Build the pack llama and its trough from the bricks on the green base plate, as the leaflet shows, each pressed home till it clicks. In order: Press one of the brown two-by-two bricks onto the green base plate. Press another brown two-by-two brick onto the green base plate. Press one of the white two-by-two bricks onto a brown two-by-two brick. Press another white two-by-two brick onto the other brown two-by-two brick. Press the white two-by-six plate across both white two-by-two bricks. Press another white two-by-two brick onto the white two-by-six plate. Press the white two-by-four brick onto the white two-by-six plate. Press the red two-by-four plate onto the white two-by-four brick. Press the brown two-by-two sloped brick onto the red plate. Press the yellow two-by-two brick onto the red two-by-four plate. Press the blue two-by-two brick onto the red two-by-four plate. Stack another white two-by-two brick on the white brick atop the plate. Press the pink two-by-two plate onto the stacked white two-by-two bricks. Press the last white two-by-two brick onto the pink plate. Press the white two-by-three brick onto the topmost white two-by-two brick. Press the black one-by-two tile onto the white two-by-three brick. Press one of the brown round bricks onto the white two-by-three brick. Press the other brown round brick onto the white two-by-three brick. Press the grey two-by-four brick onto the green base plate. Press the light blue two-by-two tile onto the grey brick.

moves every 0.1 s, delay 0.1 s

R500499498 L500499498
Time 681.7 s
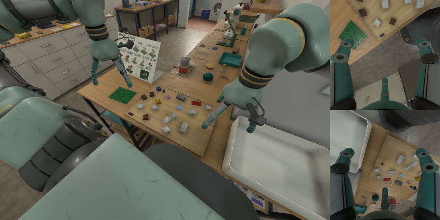C551 R550577304500600500419500559142t500418647i571541647m429541647e608534266 L447569349500600500581500442142t500582647i571459647m429459647e387519313 E536551

R500496498 L500496498
R500489498e499491501 L500489498e501490501
R500481498e499482501 L500480498e501481501
R500475498e500476501 L500475498e501476502
R500477498e500478501 L500477498e501478502
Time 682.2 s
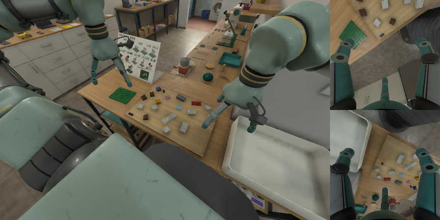C551 R550577303500600500419500559142t500418647i571541647m429541647e608534266 L447568349500600500581500442142t500582647i571459647m429459647e387518313 E536551

L500485498
hold
hold
hold
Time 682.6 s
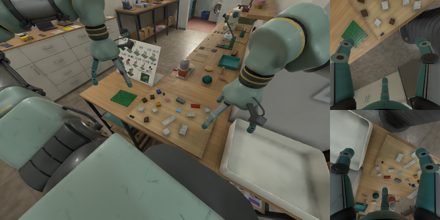C551 R550577303500600500419500559142t500418647i571541647m429541647e608534267 L447569349500600500581500442142t500582647i571459647m429459647e387519314 E536551

B500501501
B500507505
B501517513
R498498500 B501530522
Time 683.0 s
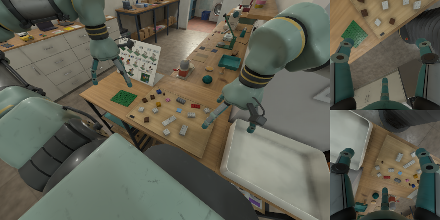C551 R550577304499600500419500559142t500418647i571541647m429541647e605534269 L446568350500600500581500442142t500582647i571459647m429459647e384519314 E536551

B501541531
B500550537
B501555542
B501557544
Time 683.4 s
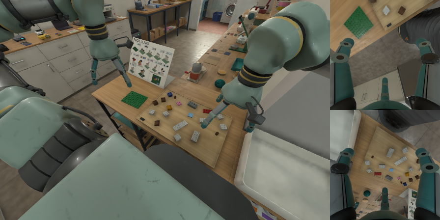C551 R549577304500600500419500559142t500418647i571541647m429541647e603534271 L446569350500600500581500442142t500582647i571459647m429459647e382519313 E536551

B500557543
B500553540
B500547536
B501538530
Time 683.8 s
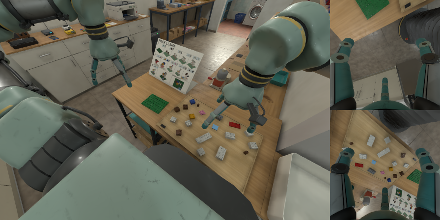C551 R550577303500600499419500559142t500418647i571541647m429541647e606534268 L447569349500600500581499442142t500582647i571459647m429459647e385519312 E536551

B501528522
B501516512
B501508506
B503511508
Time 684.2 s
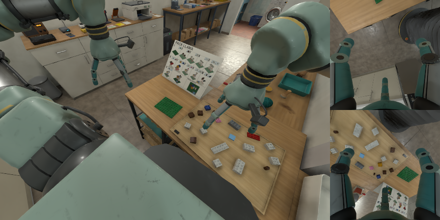C552 R551577303500600499419501559142t500418647i571541647m429541647e610534264 L448569349501600500581499442142t500582647i571459647m429459647e389518312 E536551

B507522517
B510535527
B513545535
B515552540
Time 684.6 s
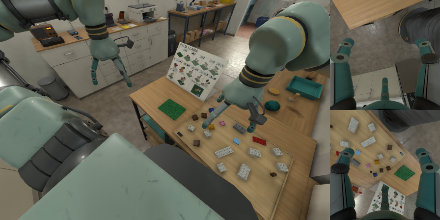C551 R549577305499600500419499559142t500418647i571541647m429541647e602534273 L446568350499600500581501442142t500582647i571459647m429459647e381519317 E536551

B516556543
B515557544
B515554542
B513548538
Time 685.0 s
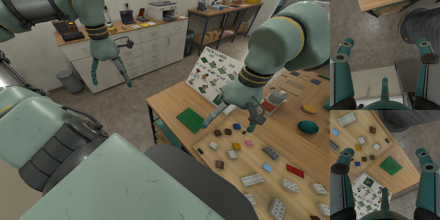C552 R550577303500600499419500559142t500418647i571541647m429541647e608534265 L447569349500600499581499442142t500582647i571459647m429459647e387519312 E536551

B511540531
B508529523
B505517514
hold
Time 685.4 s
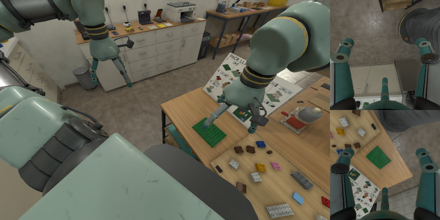C552 R551577303500600499419501559142t500418647i571541647m429541647e609534265 L448569348501600500581499442142t500582647i571459647m429459647e388518312 E536551

hold
hold
hold
hold
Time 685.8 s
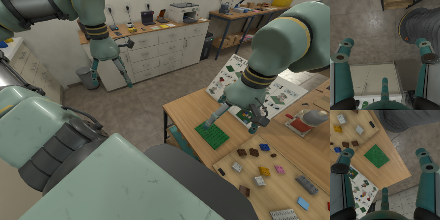C551 R550577303499600500419500559142t500418647i571541647m429541647e607534267 L447568349500600500581500442142t500582647i571459647m429459647e386519314 E536551

hold
hold
hold
hold
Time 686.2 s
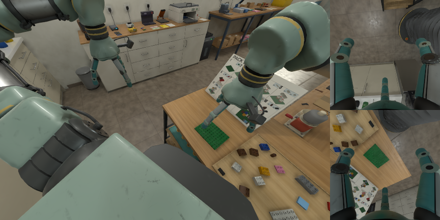C551 R550577304500600499419500559142t500418647i571541647m429541647e608534266 L447569349500600500581499442142t500582647i571459647m429459647e387519313 E536551

hold
hold
hold
hold
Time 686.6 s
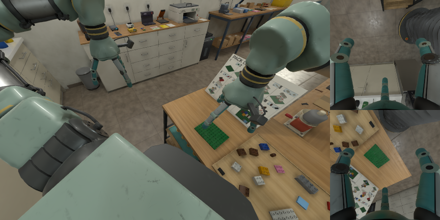C551 R550577304500600500419500559142t500418647i571541647m429541647e607534267 L447569349500600500581500442142t500582647i571459647m429459647e387519314 E536551

E494500
E475502
E444505
E409508
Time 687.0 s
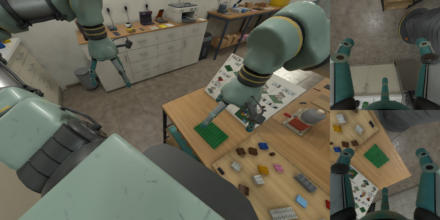C552 R547577306500600500416500555142t500418647i571541647m429541647e606534271 L442569347500600500584500445142t500582647i571459647m429459647e383519308 E533551

E378510
E358511
E350512
E357511
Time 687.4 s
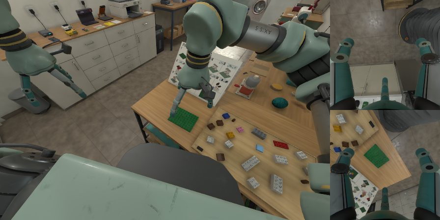C554 R506576320500600500400500510142t500418647i571541647m429541647e574533317 L394568307500600500600500491142t500582647i571459647m429459647e360518246 E505554

E376510
E407507
E444504
hold
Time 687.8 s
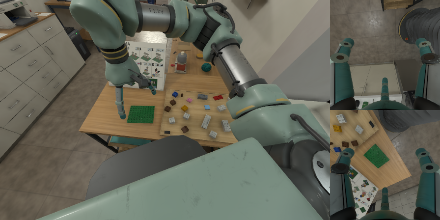C556 R465576314500600500407500464142t500418647i571541647m429541647e527532342 L370567253500600500593500537142t500582647i571459647m429459647e368517183 E479556

hold
hold
hold
hold
hold
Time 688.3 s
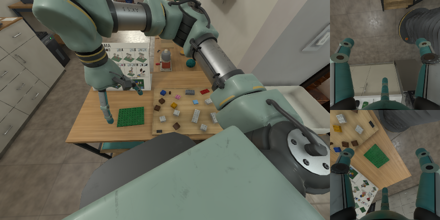C556 R457575311500600500411500455142t500418647i571541647m429541647e517532345 L369567241500600500589500545142t500582647i571459647m429459647e373517171 E473556

R502493500t500505500i496498500m504498500
R503489501t500512500i490494500m510494500
R508491508500497500500i490494500m510494500
R515500517500493500500t500510499i491495499m509495499
R524518529500486500500t500506500i491495500m509495500
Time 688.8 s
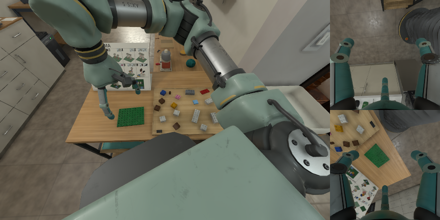C556 R459574313500600500412500453123t500431647i560535647m440535647e519530345 L369567241500600500589500545142t500582647i571459647m429459647e373517171 E473556

R531536539500481500500t500505500i490495500m510495500
R536549545500477500500t500505500i490494500m510494500
R539556548500475500500t500506500i490494500m510494500
R539558548500474500500t500507500i490494500m510494500
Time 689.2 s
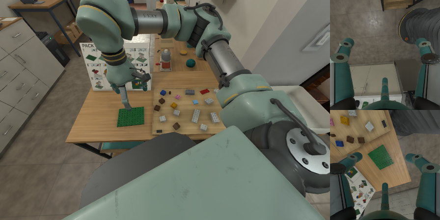C556 R466584323500600500421500438103t500437647i550529647m450529647e529535348 L369567241500600500589500545142t500582647i571459647m429459647e373517171 E473556

R539559548501474500500t500508500i490494500m510494500
R539558548501474501500t500509500i490494500m510494500
R540558549501474500500t500509500i490494500m510494500
R540559549500474500500t500509500i490494500m510494500
